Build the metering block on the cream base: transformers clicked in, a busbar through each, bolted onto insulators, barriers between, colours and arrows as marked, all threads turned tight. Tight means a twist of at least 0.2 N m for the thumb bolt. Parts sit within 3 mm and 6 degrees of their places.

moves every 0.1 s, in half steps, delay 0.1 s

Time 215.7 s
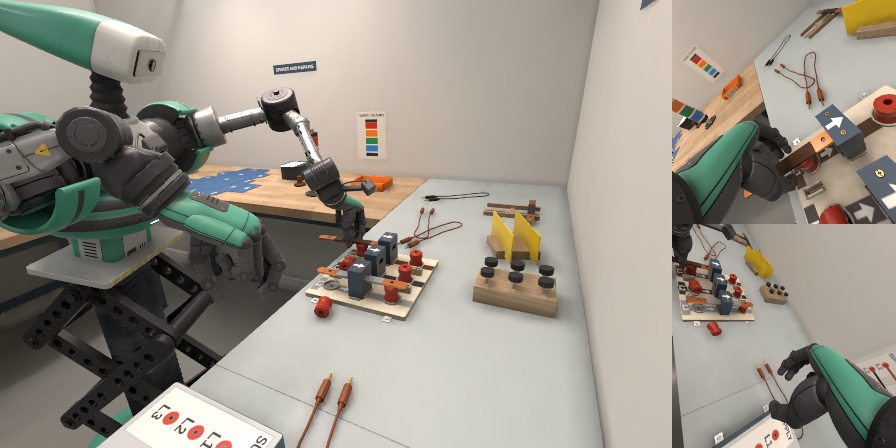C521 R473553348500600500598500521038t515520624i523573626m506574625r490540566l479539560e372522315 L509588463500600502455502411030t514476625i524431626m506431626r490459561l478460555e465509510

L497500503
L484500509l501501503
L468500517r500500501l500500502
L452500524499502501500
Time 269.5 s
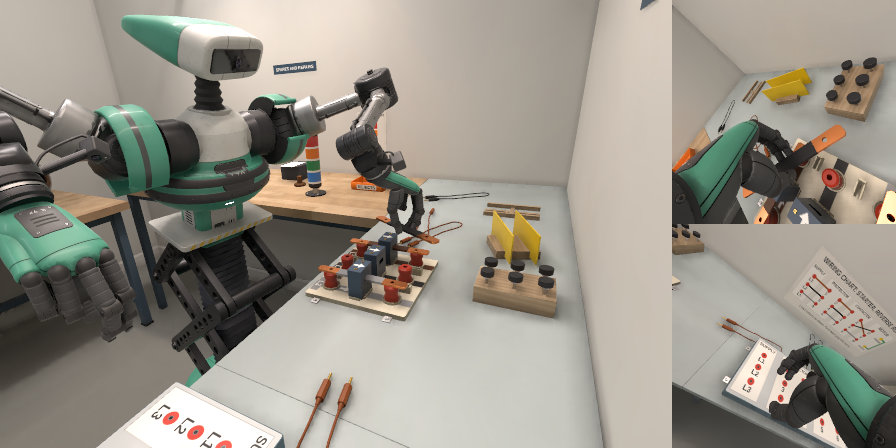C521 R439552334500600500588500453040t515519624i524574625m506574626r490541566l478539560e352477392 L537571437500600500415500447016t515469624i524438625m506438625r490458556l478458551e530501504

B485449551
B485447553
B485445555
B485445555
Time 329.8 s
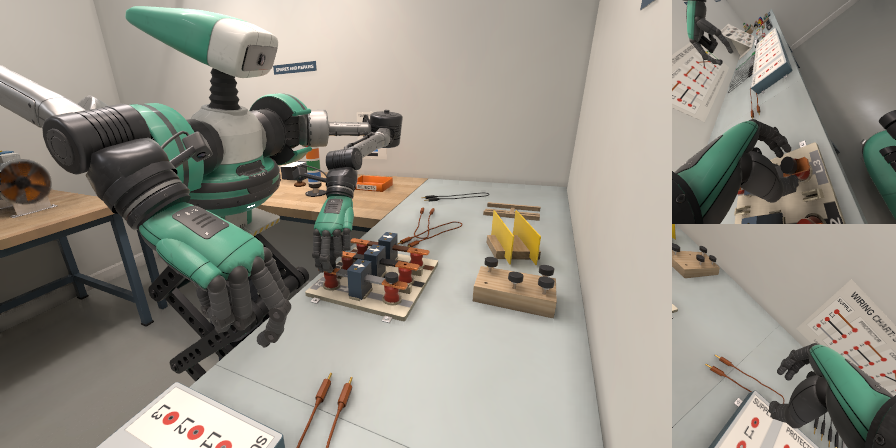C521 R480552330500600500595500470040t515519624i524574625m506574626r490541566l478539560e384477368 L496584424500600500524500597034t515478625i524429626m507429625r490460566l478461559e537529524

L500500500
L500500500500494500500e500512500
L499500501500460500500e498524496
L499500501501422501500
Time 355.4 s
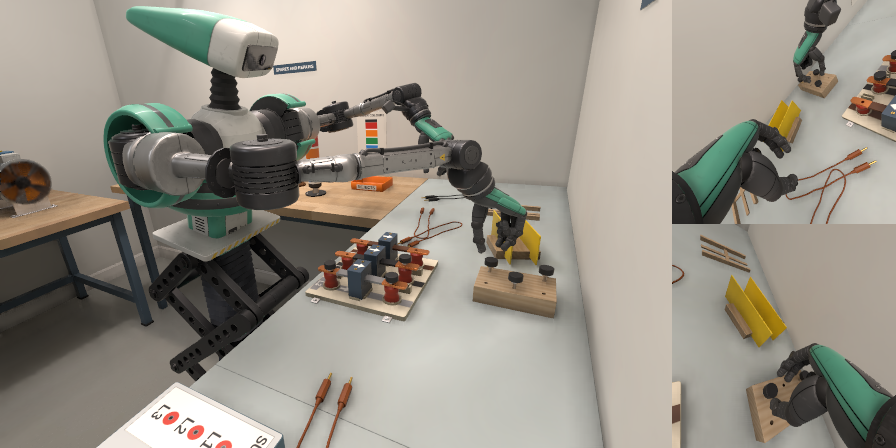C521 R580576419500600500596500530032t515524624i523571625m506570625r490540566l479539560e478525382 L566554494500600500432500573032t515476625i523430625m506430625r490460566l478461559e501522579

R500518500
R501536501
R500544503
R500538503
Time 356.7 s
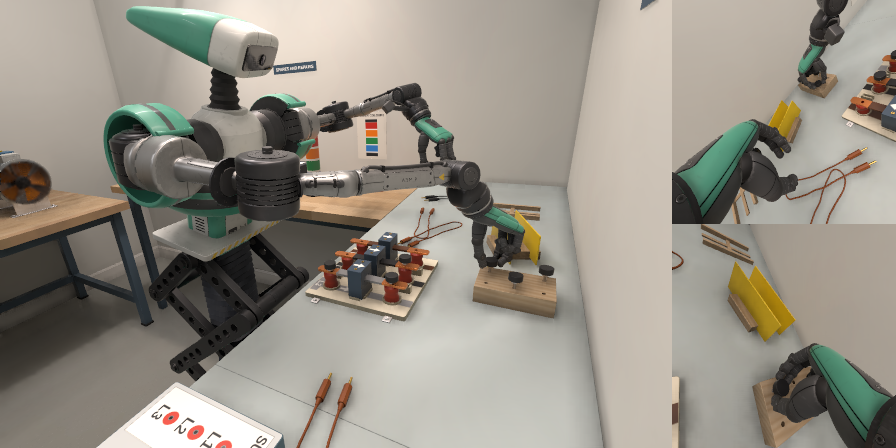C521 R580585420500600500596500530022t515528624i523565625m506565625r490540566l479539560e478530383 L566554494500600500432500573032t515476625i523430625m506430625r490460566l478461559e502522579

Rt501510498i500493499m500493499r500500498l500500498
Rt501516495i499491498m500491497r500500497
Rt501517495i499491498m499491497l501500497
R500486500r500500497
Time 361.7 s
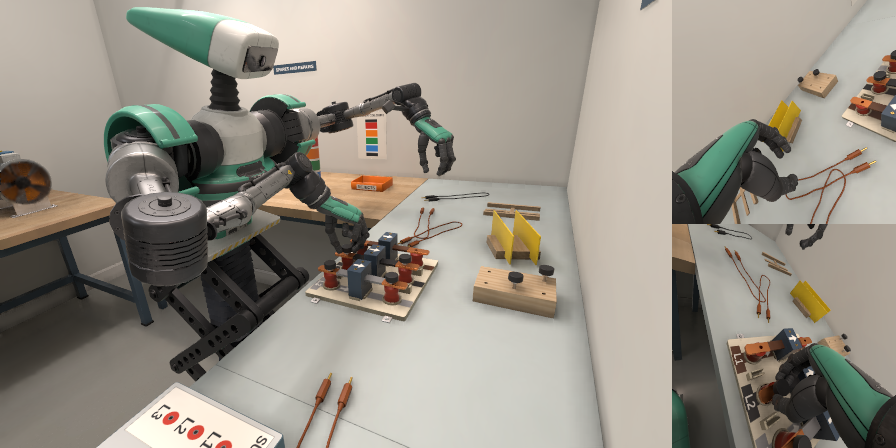C521 R505583441501600501599499512018t514530624i523562625m506563625r490543556l478542551e453539357 L566553494500600500432500573032t515476625i523430625m506430625r490460566l478461559e502522578

R501498501497618500500e596490594
R500496500496576499500e564472563
R500496500496532499500
hold
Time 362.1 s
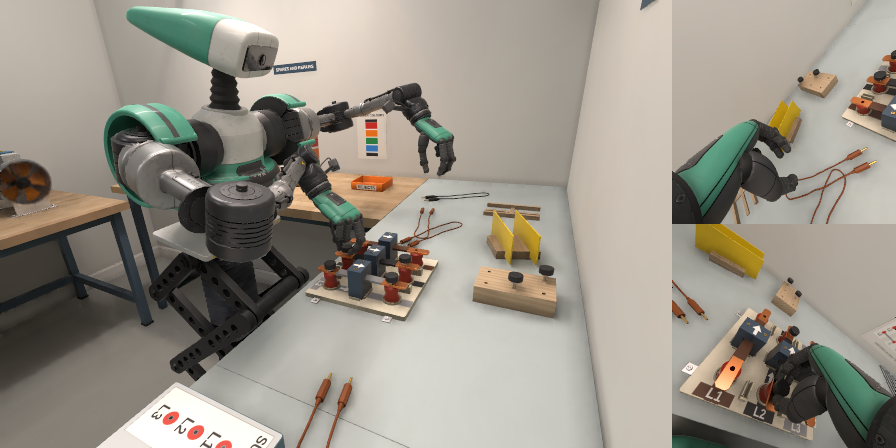C521 R506583441500600501581500441018t513530624i523562625m506563625r490543556l478542551e470539372 L566554494500600500432500573032t515476625i523430625m506430625r490460566l478461559e502522578

hold
Rt503512497i499494498m500494498
Rt501504499i500498499m500498499
Rt500499500i500501500m500501500
Rt500499500i500501500m500501500
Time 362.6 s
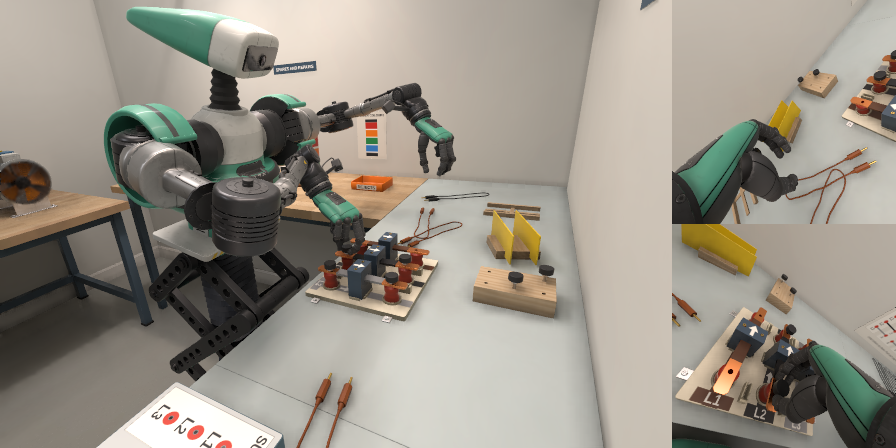C521 R506583441500600500579500439019t514529624i524562625m506563625r490543556l478542551e471538374 L566553494500600500432500573032t515476625i523430625m506430625r490460566l478461559e502522579

Rt500499500i500502500m500502500
Rt500498500i500503500m500502500
Rt500495500i500506500m500506500r500499501l500499501
Rt501495500i500506500r500500503l500499504
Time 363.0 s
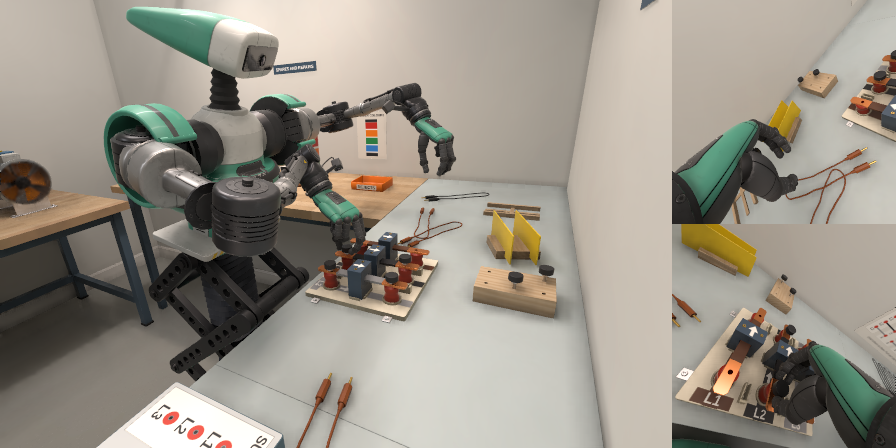C521 R506583441500600500579500439024t513526624i524565625m506566625r490543556l478542551e471538374 L566553494500600500432500573032t515476625i523430625m506430625r490460566l478461559e502522579

Rr500499504l500499503
Rm500502500r500498507l501499506
R500500500500492500500t501500500i500501500l501499504e497486492
R499502499501452501500r500499505l501499504e476452457
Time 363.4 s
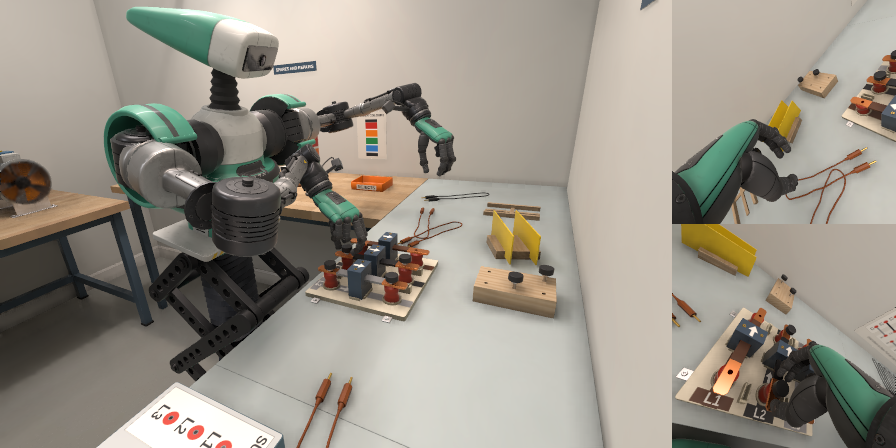C521 R506583441500600500579500439034t514522624i524570625m506571625r490541562l478540556e471538374 L566554494500600500432500573032t515476625i523430625m506430625r490460566l478461559e502522579

R497502497501408501500r500500502
R498502496501382501500r500500502
R500498497501376501500l500500501
R499496499501382501500
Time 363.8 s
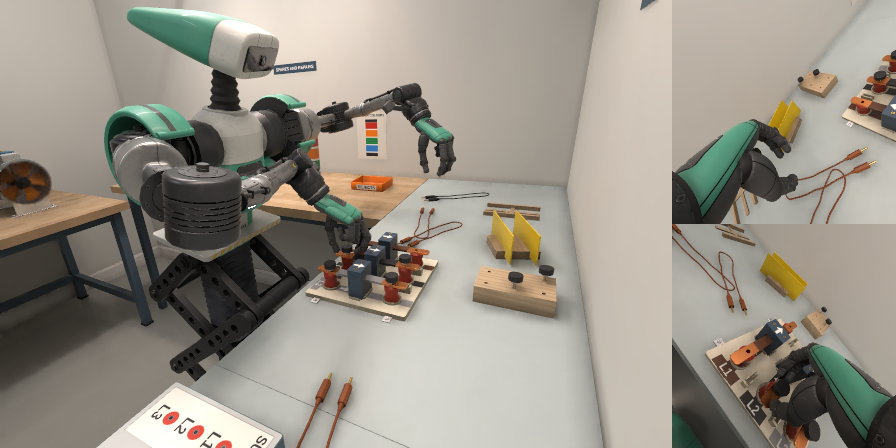C521 R506584441499600500600501498034t515522624i524571625m506571625r490540565l479539559e461530361 L566553494500600500432500573032t515476625i523430625m506430625r490460566l478461559e502522578

R500498500503390500500
R500498500503398500500
R501498499503404500500
R501496499503408500500
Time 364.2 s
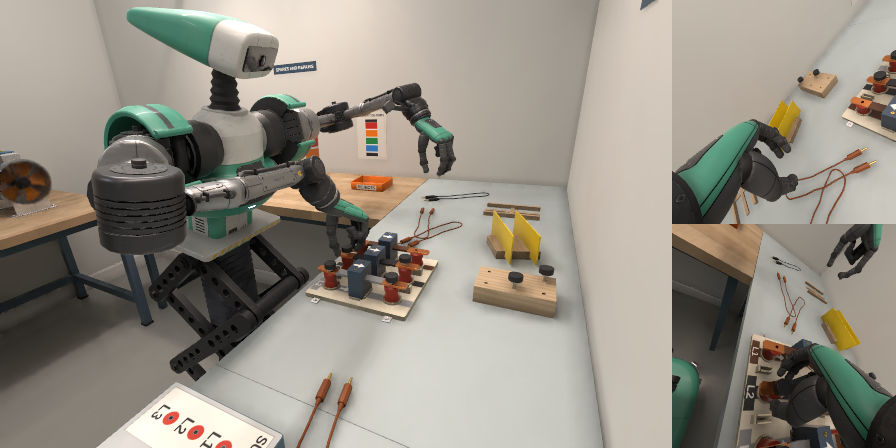C521 R505583441500600499574501567034t515522624i524571625m506571625r490540566l478539560e447526352 L566553494500600500432500573032t515476625i523430625m506430625r490460566l478461559e502522579

R503498500504408501500
R501498501503406503500
R500500506501416501500
R499502516494448500500
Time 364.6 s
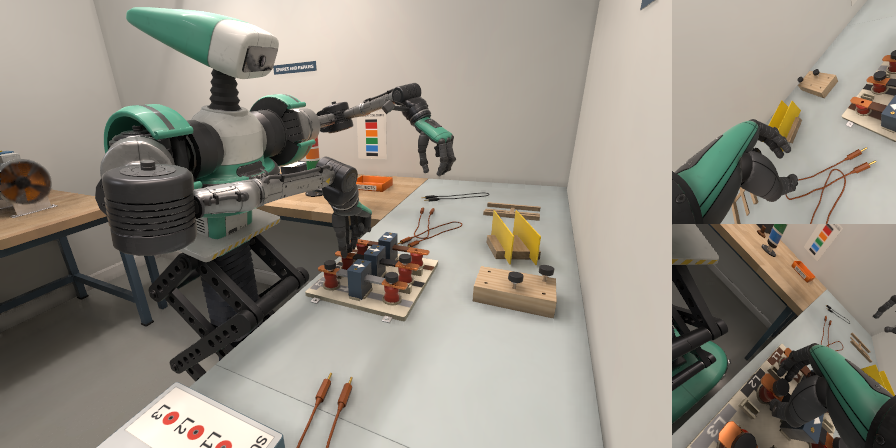C521 R506583441500600500519500598034t515522624i524571625m506571625r490540566l478539560e450527353 L566553494500600500432500573032t515476625i523430625m506430625r490460566l478461559e502522578

R498504523492480500500
R488502522492498500500
R478500521
R480500525
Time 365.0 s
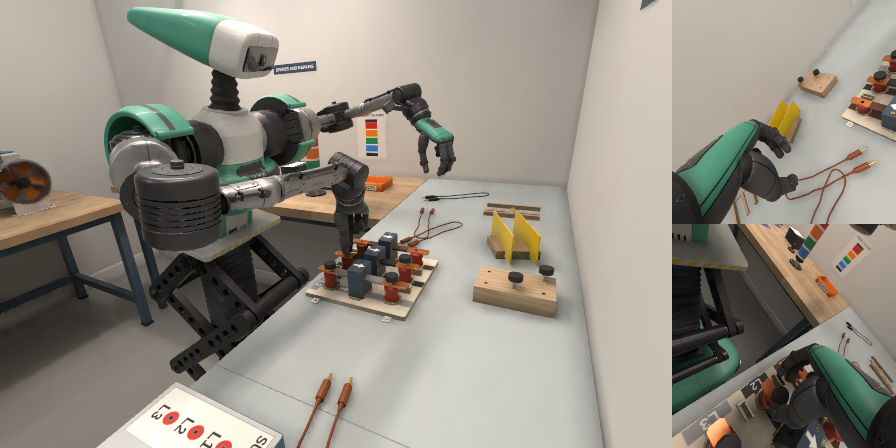C521 R505584444500600495504505600039t513517625i524571625m506571625r490540566l478539560e456528357 L566554494500600500432500573032t515476625i523430625m506430625r490460566l478461559e502522578

R490500529t502508499
R505498531t501511499
R518498527t499513498
R531498517t496513498
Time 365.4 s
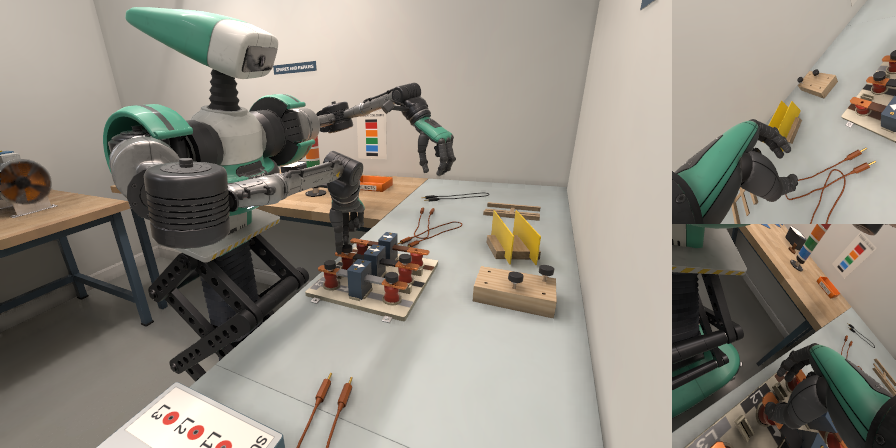C521 R503584449499600495504505600038t521518625i524571625m506571625r490540566l478539560e459528359 L566553494500600500432500573032t515476625i523430625m506430625r490460566l478461559e502522578

R536500502t492509498
R530502487t490502500
R523502475t491497501
R508502467t493493502
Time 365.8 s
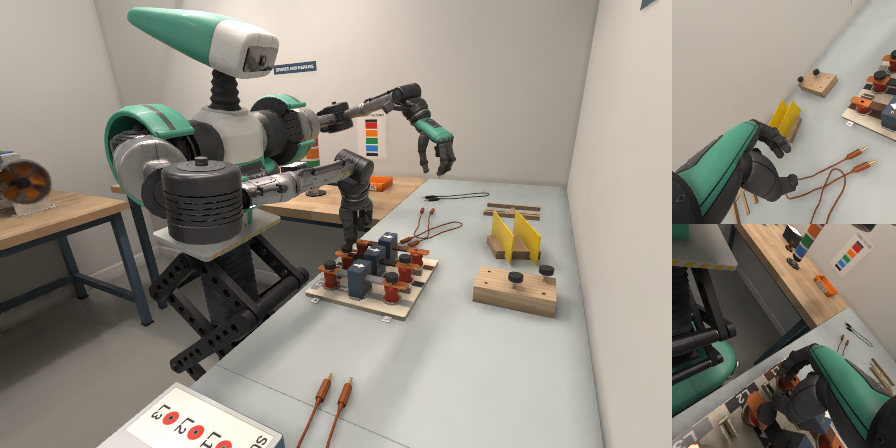C521 R509583450499600495504505600023t515533622i524571625m506571625r490540566l478539560e462529362 L566554495500600500432500573032t515476625i523430625m506430625r490460566l478461559e502522579

R494502468t496490502
R482500476t500490502e475494480
R472498486t504492501e478492483
R470498500t505495501e484494488
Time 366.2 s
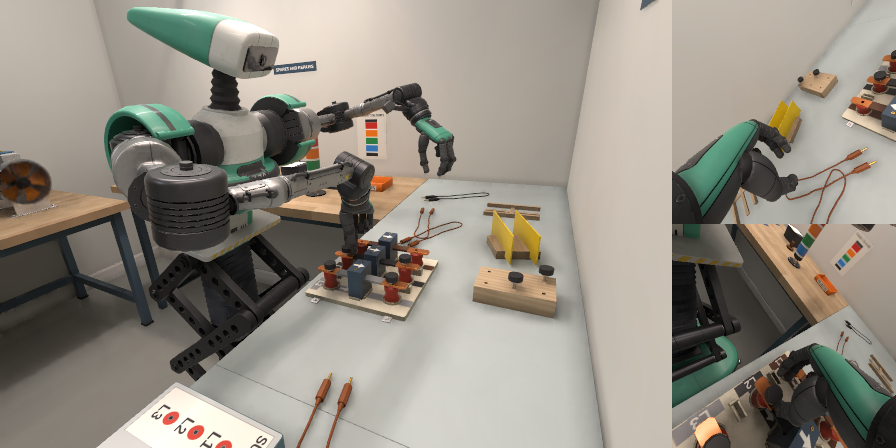C521 R508584444500600495504505600033t508523624i524571625m506571625r490540566l478539560e458529359 L567553494500600500432500573032t515476625i523430625m506430625r490460566l478461559e502522578

R471500512t508499500e494498495
R479500524t508503500
R492500530t507507499
R506498532t504509499
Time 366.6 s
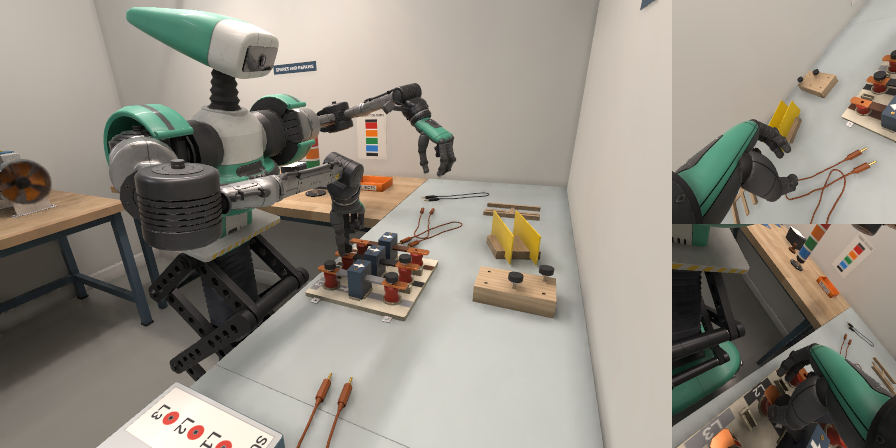C521 R502584447499600495504505600042t516514625i524571625m506571625r490540566l478539560e456528357 L566554494500600500432500573032t515476625i523430625m506430625r490460566l478461559e502522578

R518498527t501511499
R528498517t497511499
R533500502t493508499
R533500487t490503500
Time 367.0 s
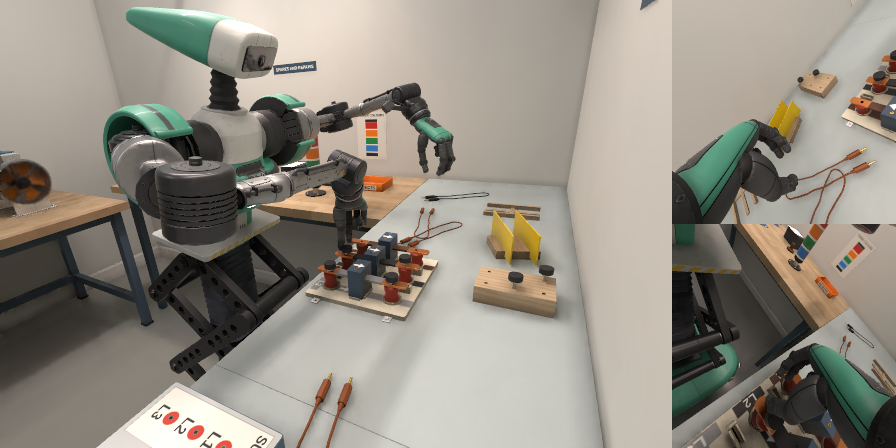C521 R505583451499600495504505600029t524527623i524571625m506571625r490540566l478539560e461528361 L566553494500600500432500573032t515476625i523430625m506430625r490460566l478461559e502522578

R526502475t489498500
R511502467t490492501
R495502466t494488502
R482502473t498486503
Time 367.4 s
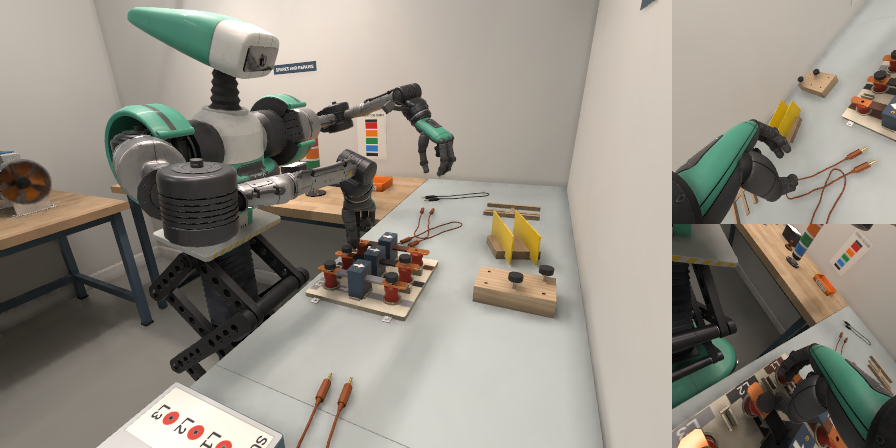C521 R509583447500600495504505600023t511533622i524571625m506571625r490540566l478539560e461529361 L567554495500600500432500573032t515476625i523430625m506430625r490460566l478461559e502522579

R472502483t502487502e478494483
R469500499t506491502
R472498513t507496501
R481500524t507501500
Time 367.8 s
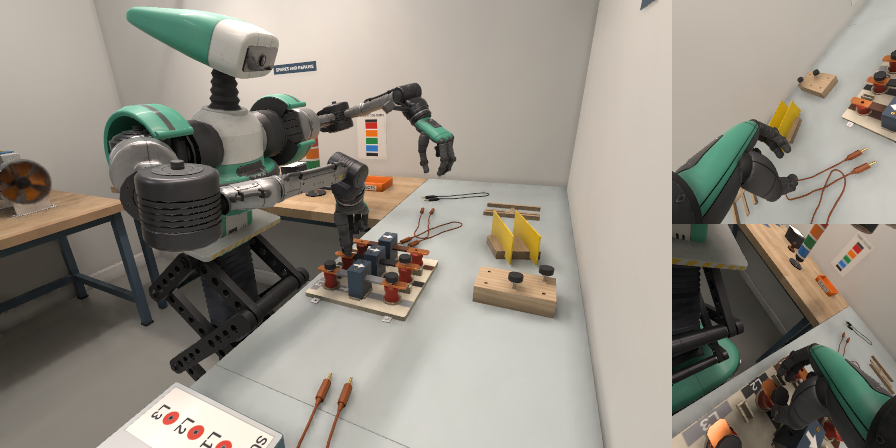C521 R504584445500600495504505600041t510515625i524571625m506571625r490540566l478539560e456528357 L566553494500600500432500573032t515476625i523430625m506430625r490460566l478461559e502522578

R493500529t505505500
R506500529t503508499
R518498524t500509499
R529498515t497511499
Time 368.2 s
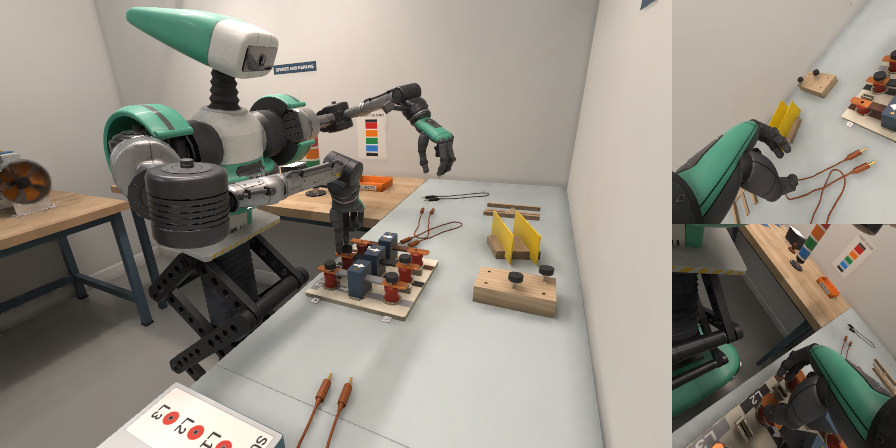C521 R503584450499600495504505600042t521514625i524571625m506571625r490540566l478539560e459528359 L566553494500600500432500573032t515476625i523430625m506430625r490460566l478461559e502522578

R536498502t492511499
R535500488t490507499
R528502474t487500500
R512504465t489494501
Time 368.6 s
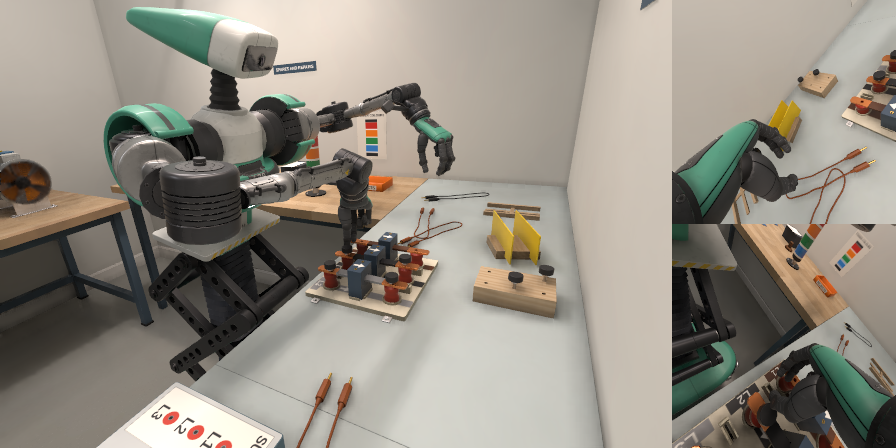C521 R508583451499600495504505600024t520532622i524571625m506571625r490540566l478539560e462529362 L566553495500600500432500573032t515476625i523430625m506430625r490460566l478461559e501522579

R497504465t491490502e479498484
R482502473t496487502e475494480
R472500483t501488502
R470500497t505490502
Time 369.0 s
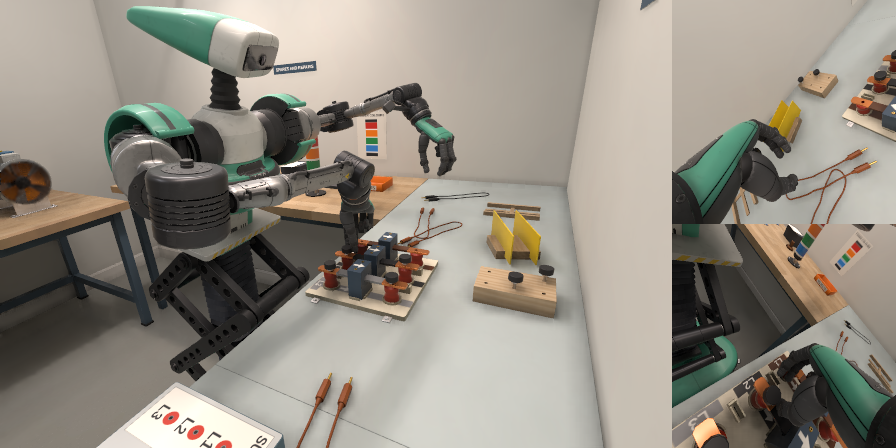C521 R508584445500600495504505600032t505525623i524571625m506571625r490540566l478539560e458528359 L567554494500600500432500573032t515476625i523430625m506430625r490460566l478461559e502522579

R472500510t509495501
R480500522t509500501
R490500529t509505500
R505498531t505508500
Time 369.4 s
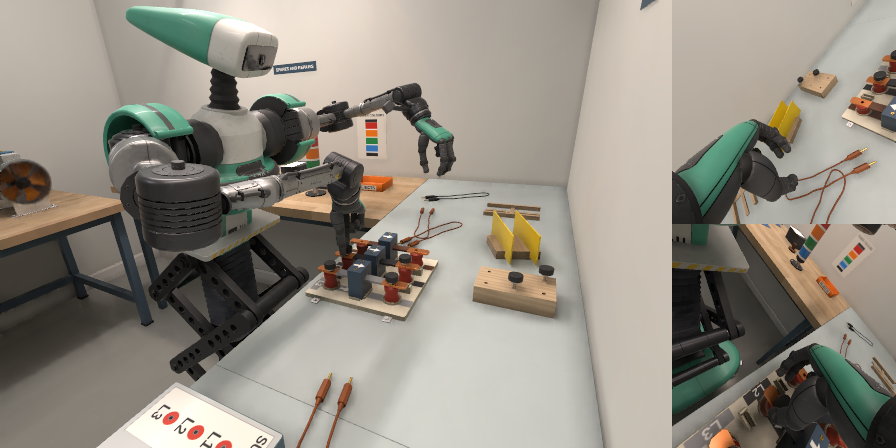C521 R503584447500600495504505600045t514512625i524571625m506571625r490540566l478539560e456528358 L566553494500600500432500573032t515476625i523430625m506430625r490460566l478461559e502522578

R517498526t503512499
R529500515t499514499
R534500504t494513498
R535500488t491508499
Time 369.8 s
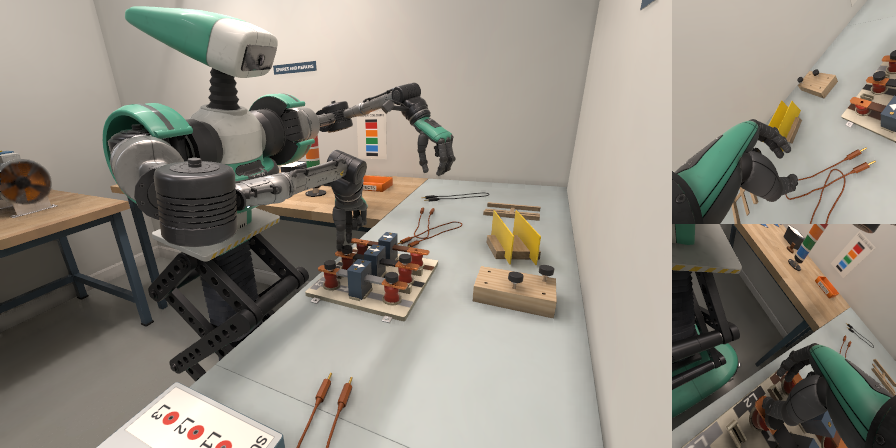C521 R505583451499600495504505600032t526524624i524571625m506571625r490540566l478539560e460529361 L566553494500600500432500573032t515476625i523430625m506430625r490460566l478461559e501522578

R527502476t489501500
R512502465t489495501e485498487
R498502463t490490502e479496481
R484502467t494486502e475500480
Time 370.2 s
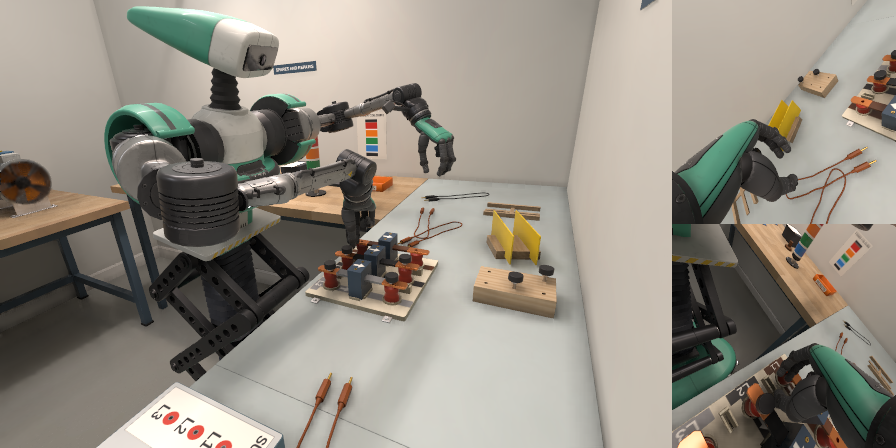C521 R509583447500600495504505600020t512536621i524571625m506571625r490540566l478539560e461529361 L567554495500600500432500573032t515476625i523430625m506430625r490460566l478461559e501522579

R477502471503500500500t500484502e471504479
R482498476508500500500t504488502e469504478
R490494481511500499500t506493501e472506480
R498496487t505500501e484506491
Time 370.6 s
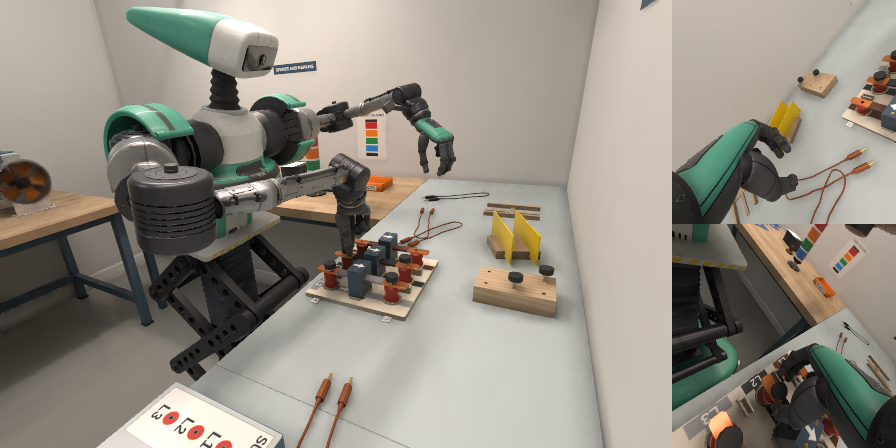C521 R506583442500600498504502600037t511519624i524571625m506571625r490540566l478539560e455529356 L566554494500600500432500573032t515476625i523430625m506430625r490460566l478461559e502522578

R501498496t504504500e494504497
hold
hold
hold
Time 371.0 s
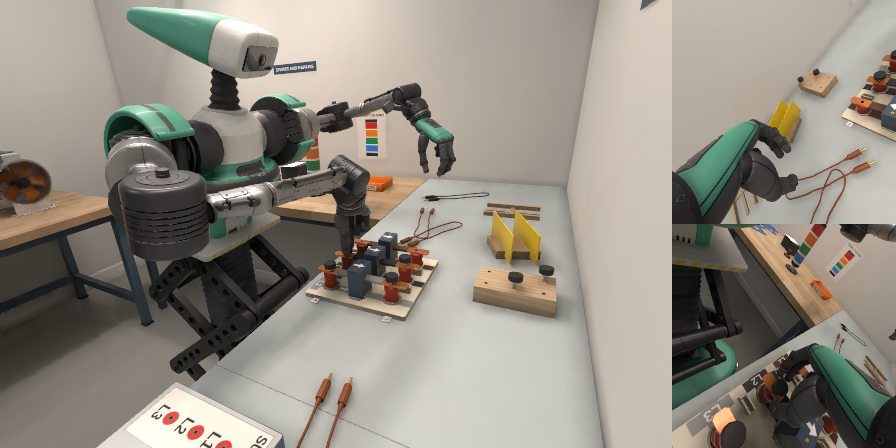C521 R506583441500600500504500600035t515521624i524571625m506571625r490540566l478539560e453530355 L566554494500600500432500573032t515476625i523430625m506430625r490460566l478461559e502522578

R501502511494500500500
R498504523489500501500
R489502525
R480500520t500501500
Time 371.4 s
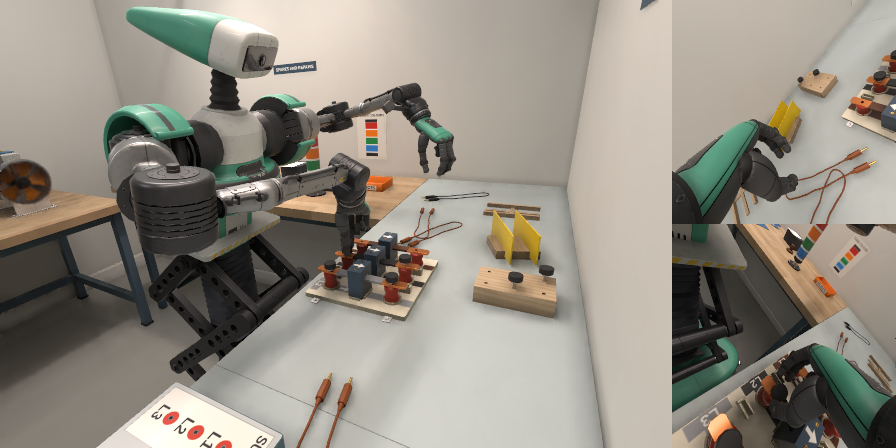C521 R506584444500600495504505600037t515519625i524571625m506571625r490540566l478539560e455529357 L566553494500600500432500573032t515476625i523430625m506430625r490460566l478461559e502522579

R480500522500500500500
R487500529t502508499
R503498532t501510499
R516498530t499512498
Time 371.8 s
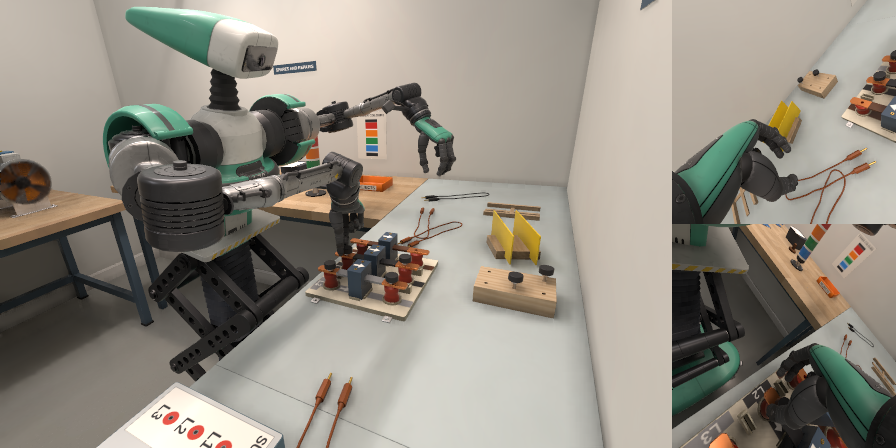C521 R502584448500600495504505600041t518515625i524571625m506571625r490540566l478539560e457529358 L566553494500600500432500573032t515476625i523430625m506430625r490460566l478461559e502522578

R528498517t496512498
R534500504t492509498
R532500488t491502500
R526502477t492497501
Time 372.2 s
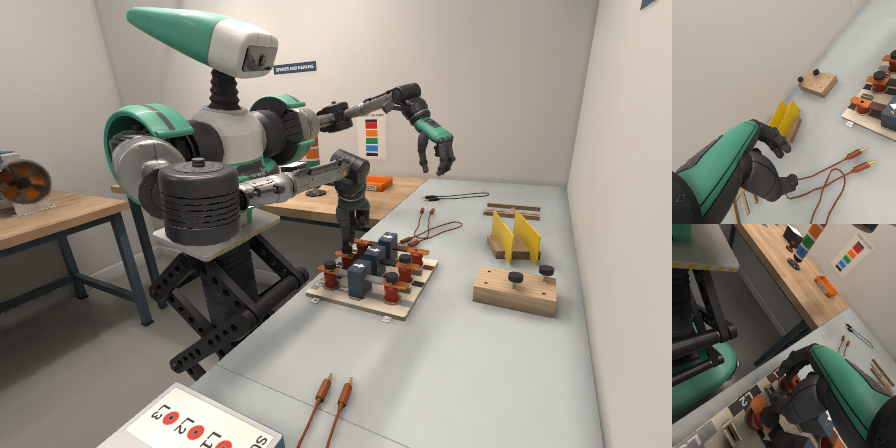C521 R507583451500600495504505600025t518531622i524571625m506571625r490540566l478539560e461529361 L566553495500600500432500573032t515476625i523430625m506430625r490460566l478461559e501522579

R510500471t495494501e488496489
R497500468t497492502
R486500471t500491502
R479500476t502492502
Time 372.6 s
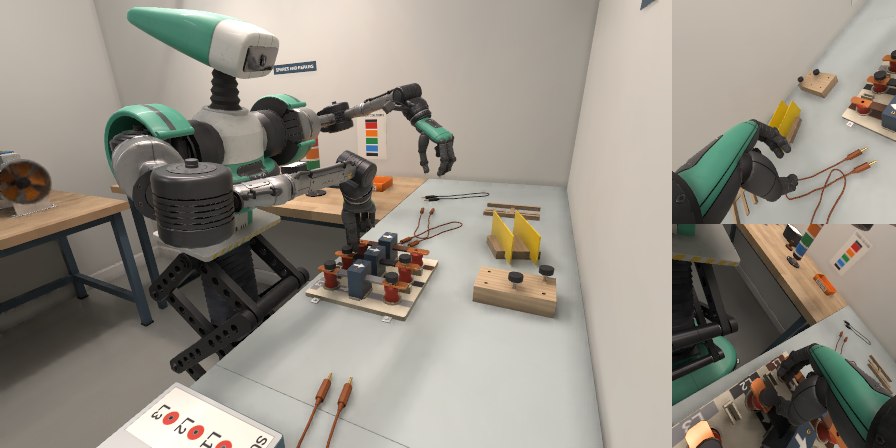C521 R509584445500600495504505600029t509527623i524571625m506571625r490540566l478539560e460529360 L567554494500600500432500573032t515476625i523430625m506430625r490460566l478461559e502522579

R482498478506500500500t505495501
R488498481511500499500t506497500
R496498486t503500500
Rt501502499
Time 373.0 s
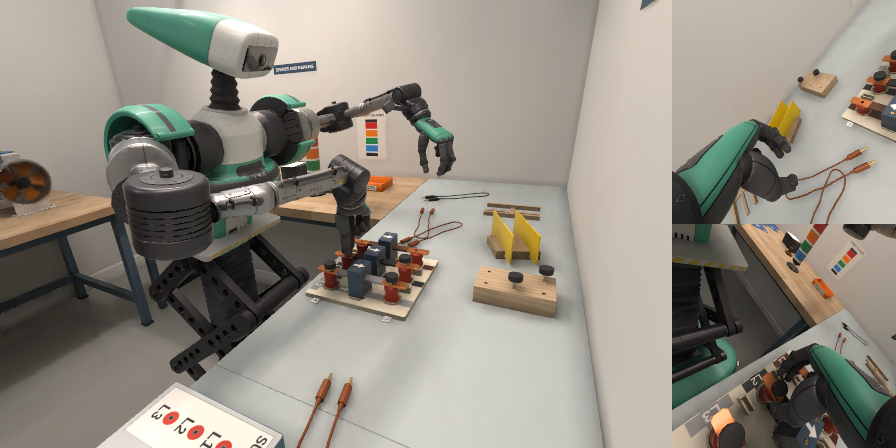C521 R506584441500600500504500600036t514520625i524571625m506571625r490540566l478539560e453530356 L566553494500600500432500573032t515476625i523430625m506430625r490460566l478461559e502522578

Rt500502500
hold
hold
hold
R500500500500460500500
